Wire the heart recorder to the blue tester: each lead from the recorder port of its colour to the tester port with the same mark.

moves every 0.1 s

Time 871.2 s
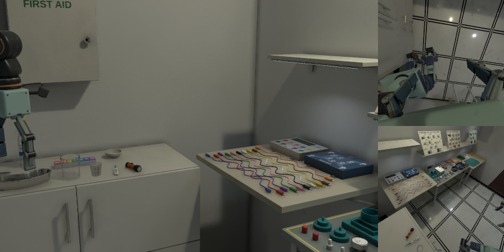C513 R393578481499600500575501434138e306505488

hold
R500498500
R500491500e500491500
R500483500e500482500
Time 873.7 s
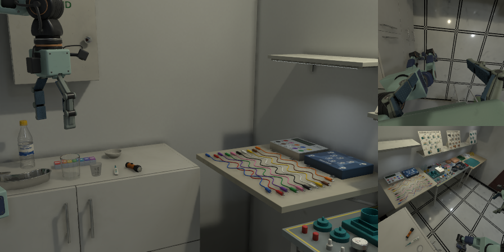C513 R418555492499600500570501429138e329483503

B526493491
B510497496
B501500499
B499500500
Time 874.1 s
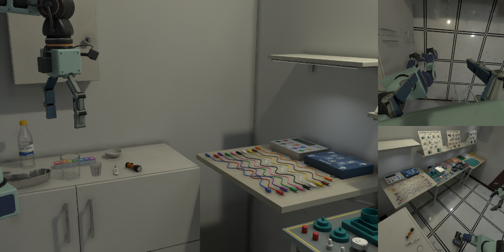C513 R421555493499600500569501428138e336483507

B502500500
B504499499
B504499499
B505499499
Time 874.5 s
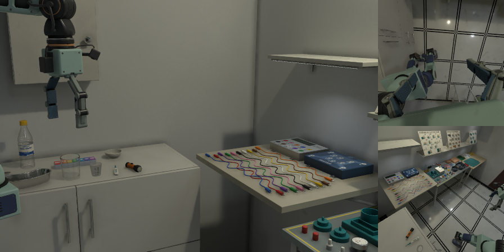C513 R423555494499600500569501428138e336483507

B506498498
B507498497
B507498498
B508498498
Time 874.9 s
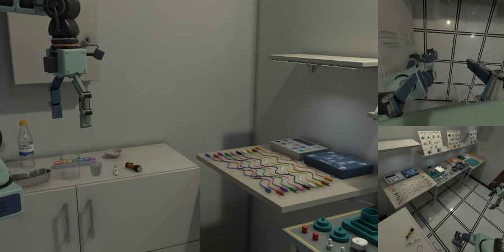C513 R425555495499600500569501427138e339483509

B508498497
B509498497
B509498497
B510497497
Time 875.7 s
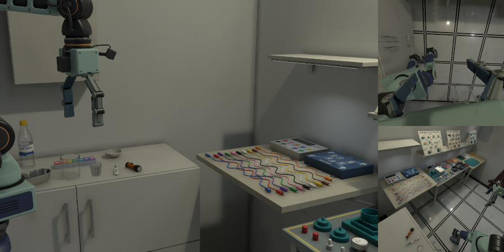C513 R432555497499600500567501426138e346483513

B511497496
B510497496
B510497497
B510498497
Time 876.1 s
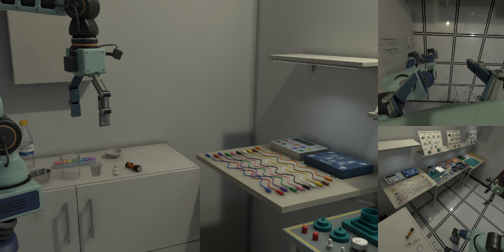C513 R436555499499600500567501425138e350483515

B510498497
B509498497
B508497497
B508497497
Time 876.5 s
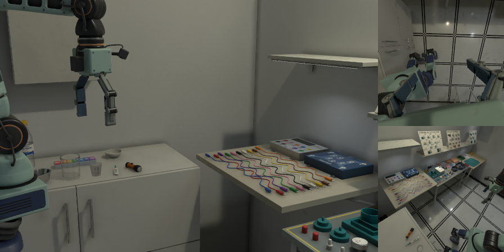C513 R440555500499600500566501425138e354483517

B508498498
B507499498
B506499498
B505498498
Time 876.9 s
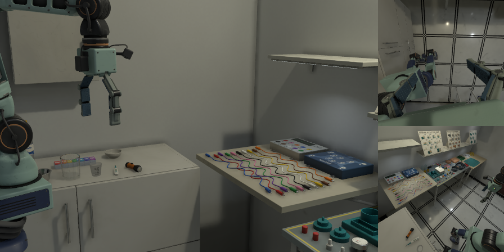C513 R442555501499600500565501424138e356483519

B505498499
B504499499
B503500499
hold
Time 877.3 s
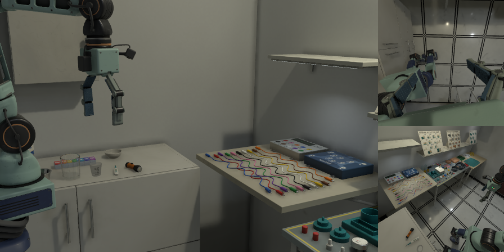C513 R443555501499600500565501424138e358483519

B501500500
hold
hold
hold
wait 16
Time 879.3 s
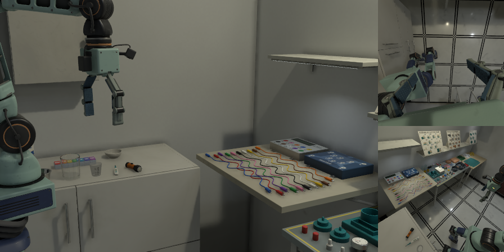C513 R444555502499600500565501424138e358483520

B505496493
B515488479
B526480464
B533473453
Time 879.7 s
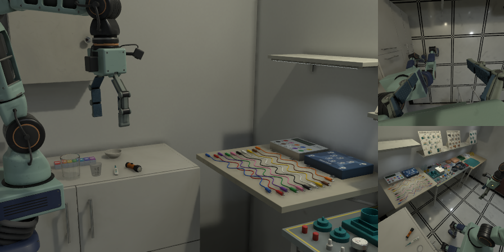C513 R451555496500600500559500419138e365483520

B537469447
B539468444
B536471449
B529476459
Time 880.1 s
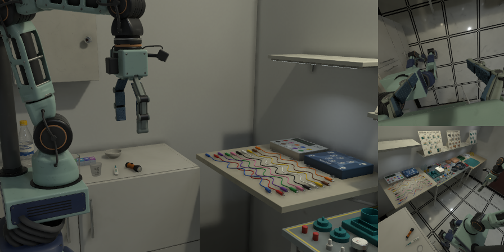C513 R466555482499600500546501411138e385483520

B520483471
B509492486
B505499497
B511502501
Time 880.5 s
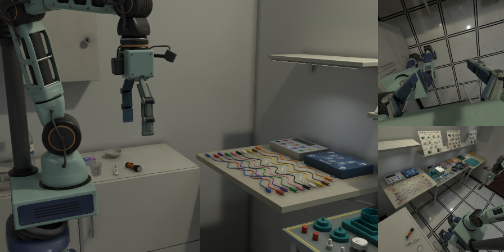C513 R469555479499600501542501409138e392483519

B522502501
B533501500
B543500500
B551501500
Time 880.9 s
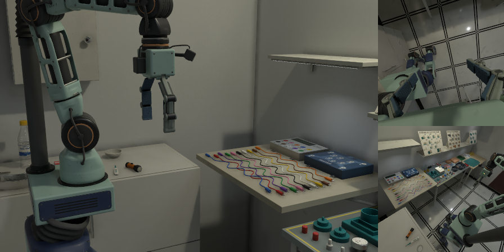C513 R483555486500600500542501409138e403483525

B557501500
B562501500
B566501500
B567502500
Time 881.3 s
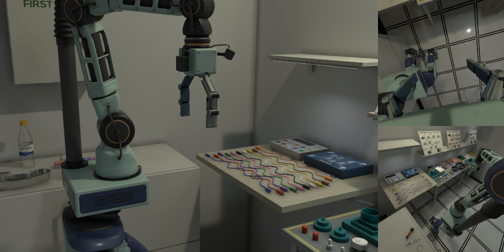C513 R505555496500600500542501409138e427483537

B567502500
B566502500
B563502500
B559501500
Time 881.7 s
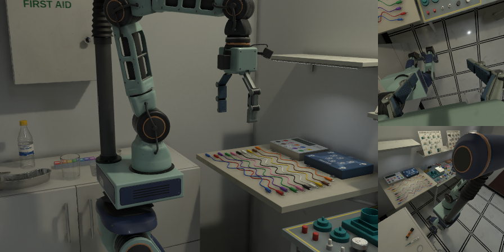C513 R531555510499600500542501409138e453483550

B552501500
B545501500
B537501500
B527501500
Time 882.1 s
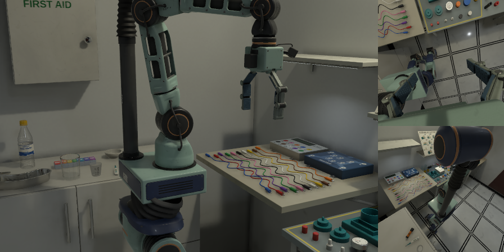C513 R550555519499600500542501409138e472483559

B517501500
B507500500
hold
hold
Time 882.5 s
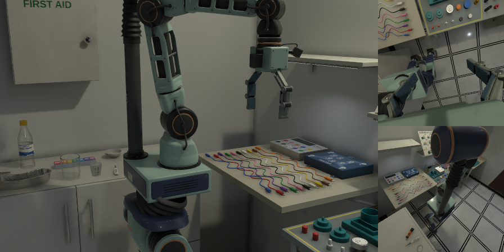C513 R553555520499600500542501409138e476483561

hold
hold
hold
hold
R502501507500501501460
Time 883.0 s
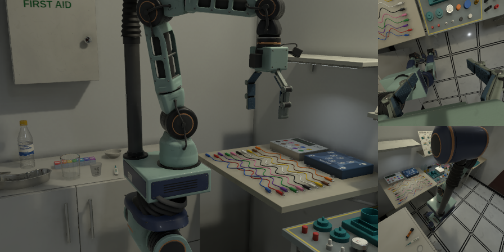C513 R553555521499600500542501409138e475483561

R504502517501503502460
R507505532502507504460
R510508545503509507460
R513511554503511508460
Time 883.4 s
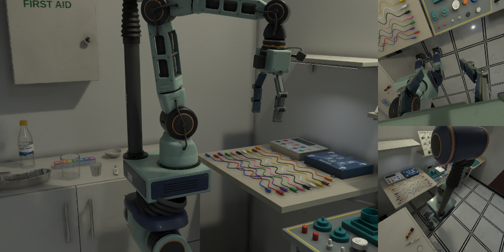C513 R556558536492600503532506405101e478483562

R515514560503512508460
R514517562504512509460
R515519563504512509460
R516520563504513508460
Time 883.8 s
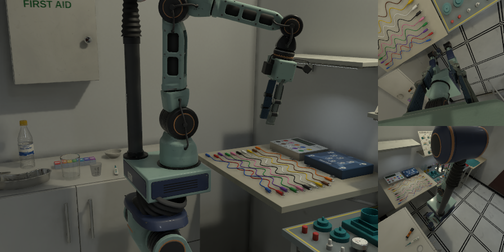C513 R563565563480597509513512402043e490481567

R514521562505513508471
R514523562505513508500
R515524561504513508500
R515524561504513508500
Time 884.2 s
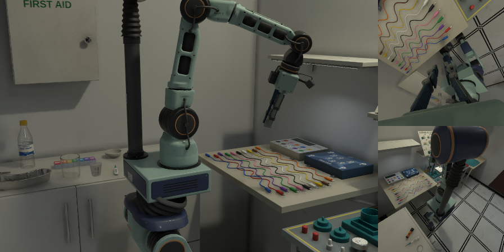C513 R569575590470593519491517402021e505482574

R515524562505514509500
R515523561505514508500
R515524561504513508500
R514523561504513508500
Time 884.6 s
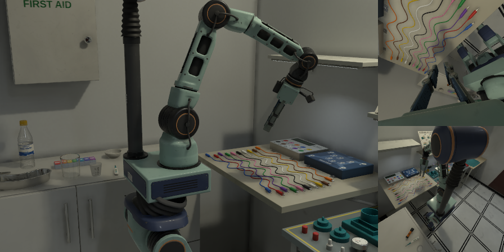C513 R574586616462588530470518406021e521487585

R515524562505514508500
R516523561505514508500
R516523561504514508500
R516523562504514508500e526523527
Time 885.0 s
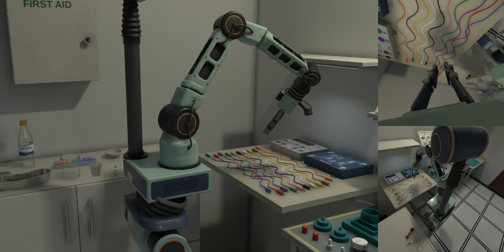C513 R580594639458581540452517414021e535496595

R516523562505514507500e524525527
R516523562505514507500
R515523561504514508500
R516525561504514508500
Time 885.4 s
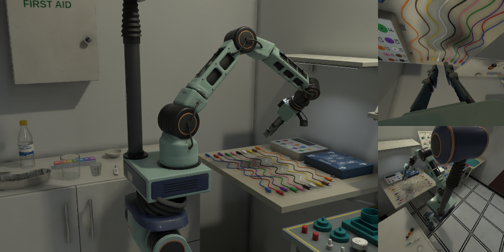C513 R586604666457573552434513426021e545508607

R515527560505514508500
R513529558505515508500
R511531555504516509500
R508533548504516509500
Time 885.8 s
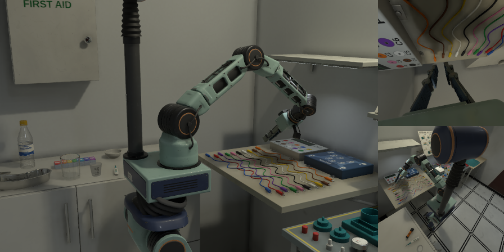C513 R591619694459563566417504444021e554523616

R505532538504515508500
R503523524504511505500
R502514513503507502500
R502507505501504500500
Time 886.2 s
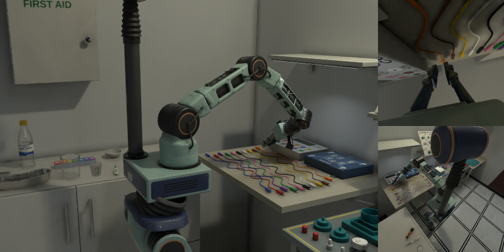C513 R592627704463557573410500455021e558533619

R501502501500502500500
hold
hold
R497501505
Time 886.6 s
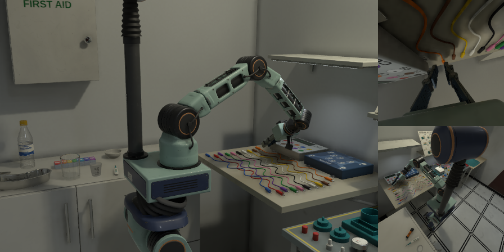C513 R592628704465557574410500457021e558532619

R492502511
R487505517500501500500e492500510
R486507518e492502512
R488510517
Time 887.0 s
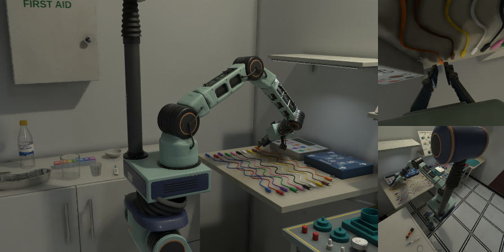C513 R587630711465557574409500458021e555533623

R493511512
R497510506
R498507502
R500503501
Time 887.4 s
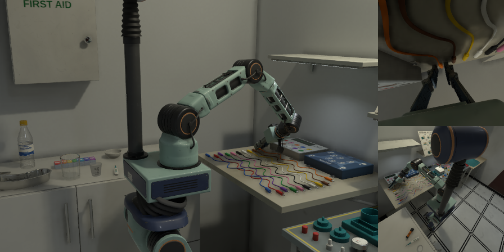C513 R585634714465557574409500458021e555536625

hold
hold
R500501500500500500479
hold
hold
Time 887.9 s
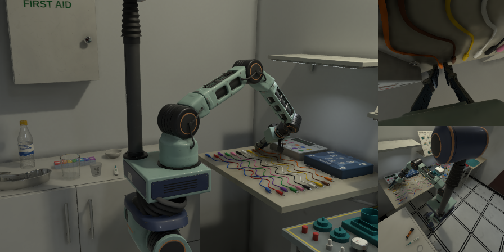C513 R585634714465557574409499458012e555536625

hold
hold
hold
hold
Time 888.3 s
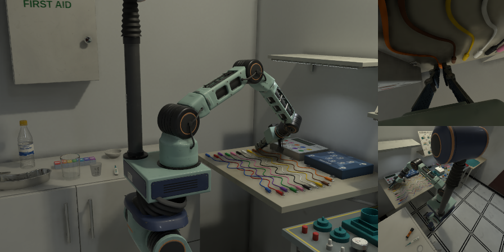C513 R585634714465557574409500458010e555536625

R500501500
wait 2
R500498500
R500494500499499498500
R500488500498496494500
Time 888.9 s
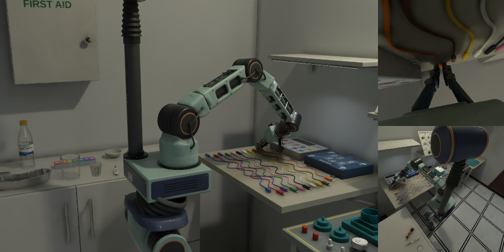C513 R585633714465558574410500457010e555535625

R500485500496492489500
R501484500493487482500
R501484499490484477500
R502484498489483475500
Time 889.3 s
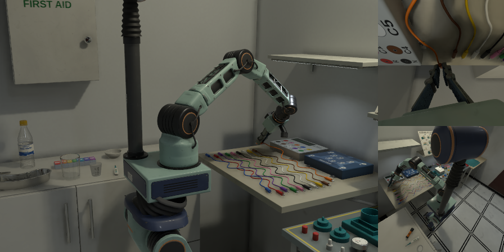C513 R586626713470573562421517441010e547528628

R505484496489482474500
R508484494488482474500
R511485493487483474500
R516486492487482475500
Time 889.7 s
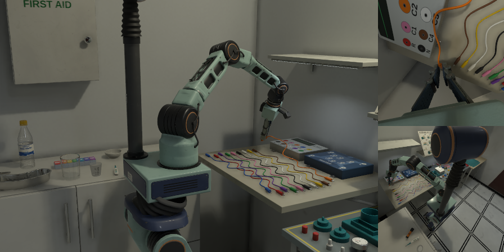C513 R590619710491592539454531417010e534520633

R522487490487482475500
R530487488488481474500
R535487487489480475500
R540488488490479476500
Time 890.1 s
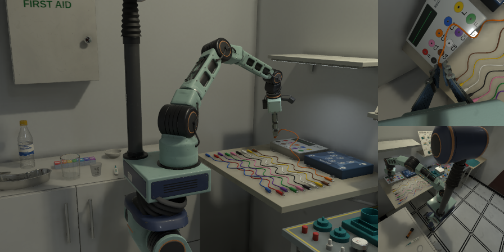C513 R604613705518595524492526404010e527519636

R543490489491478476500
R539493491491478476500
R534495493492479476500
R524500496493482478500
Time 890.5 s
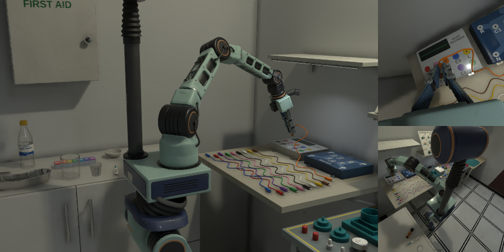C513 R619610702540589522526512404010e526518636

R516505497494486482500
R507507499497492489500
R502506499499497495500
R500503499499499498500
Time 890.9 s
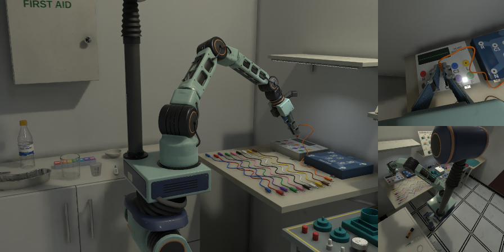C513 R623612701552582524541501409010e523518638

R500502500
hold
hold
hold
R500504499
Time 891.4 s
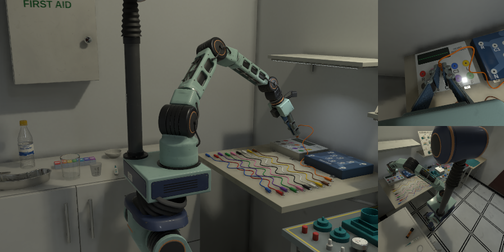C513 R623613701552582524541500409010e522518638

R500508498501500500500
R500510498
R501508498501500500500
R500508499
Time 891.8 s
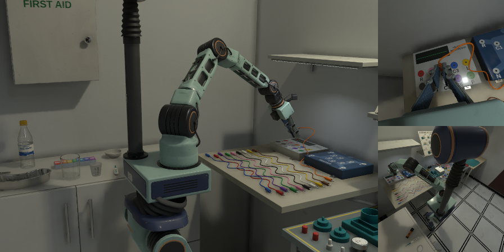C513 R623616700553582524541501409010e523519638

R500507500
R500507500
R500507500
hold
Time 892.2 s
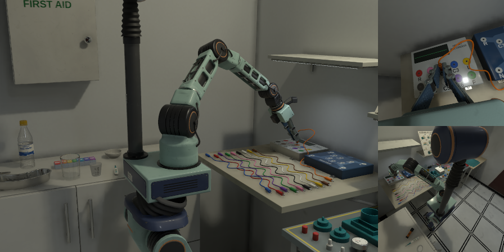C513 R623619700553581525541501409010e524520639

hold
R500502500
hold
R500503500
R500506500
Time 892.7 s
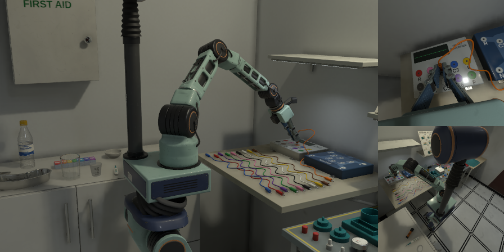C513 R623619700553581525541501409010e524520639

R500510499500500501500
R499514499499500502500
R498515499499500503500
R498516498
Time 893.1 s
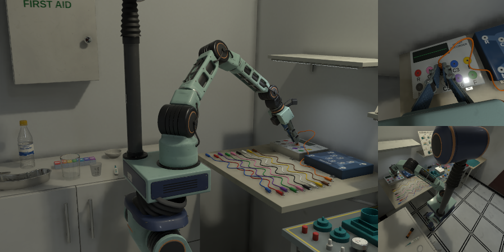C513 R623622700552581525541502409010e525521639

R498516498498500503500
hold
R498511499
R499507499498500501500
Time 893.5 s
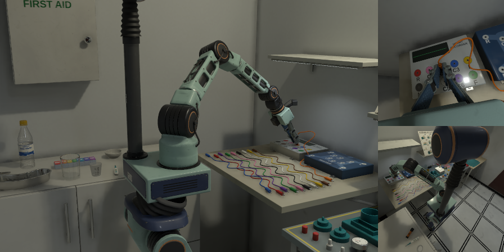C513 R623622700552581525541502409010e525521639

R499502499499500500500
R500501499
hold
hold
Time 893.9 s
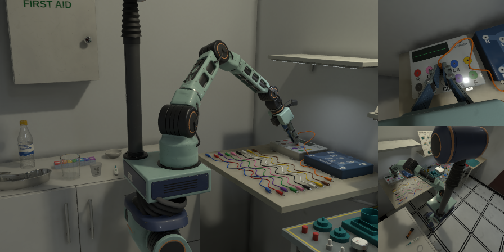C513 R623622700552581525541502409010e525521639

R500501499500500500510
hold
R500500500
hold
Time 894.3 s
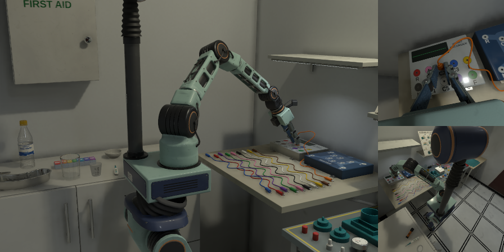C513 R623622700552581525541502409021e525521639

hold
hold
R500496500
R500490500
R500479500e493493498
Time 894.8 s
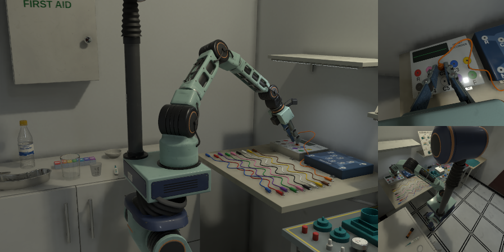C513 R623621700552581525541502409021e525520638

R500468501e491489495
R500461501
R500461500
R500469500
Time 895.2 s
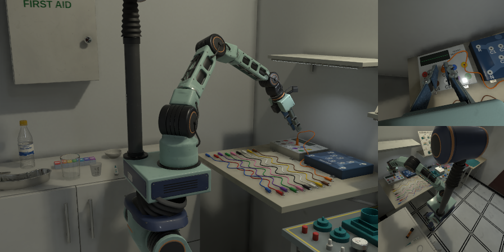C513 R623607700552581525541502409021e521514635

R500480500
R501491500
R501497500
hold
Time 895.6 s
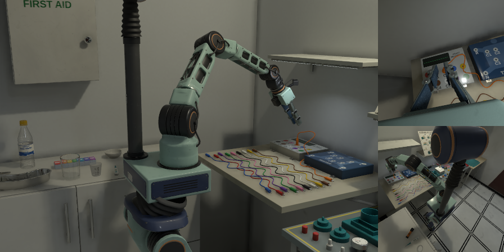C513 R623599700552581525541502409021e520513634

hold
R496501496496497501500
R491502492491494503500
R485505484485490505500
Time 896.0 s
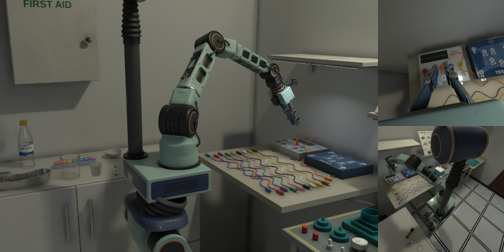C513 R621600697548585521547494412021e520512634

R480509475480486507500
R480512465476483509500
R482515457473481510500
R487517451473481510500
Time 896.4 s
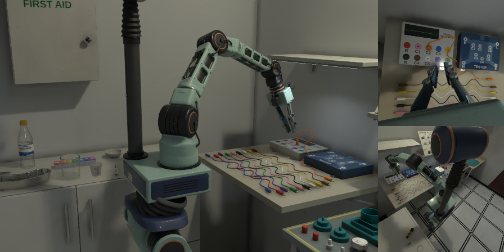C513 R612606681534594499570474434021e523511632

R492518445473481510500
R500518440473482509500
R506519438473482509500
R513519439473482510500e516517507
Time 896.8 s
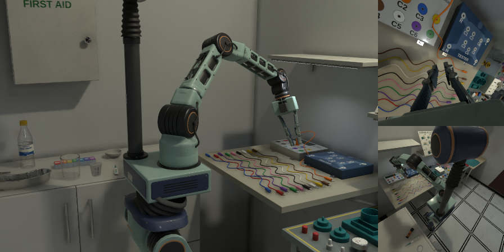C513 R613613655526592470588465469021e527514631

R518518442473482510500e517522510
R521519448473482509500
R520519455473481509500
R518519464473481509500
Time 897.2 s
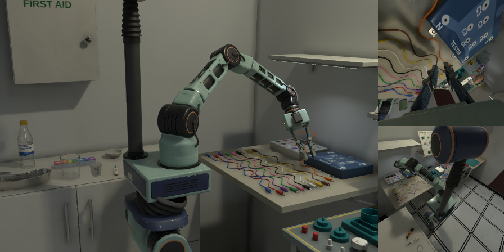C513 R621620636525580446596472503021e535525636

R514517473474481509500
R511515481474482508500
R508512487477484507500
R504509493483487505500
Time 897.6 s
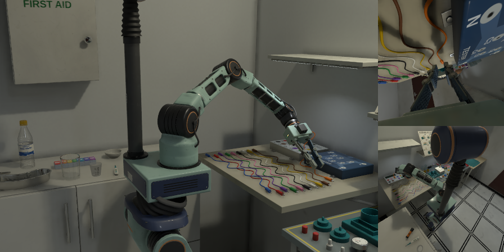C513 R626626627532560427593493535021e538539642

R502505496489492503500
R501502498494496501500
hold
hold
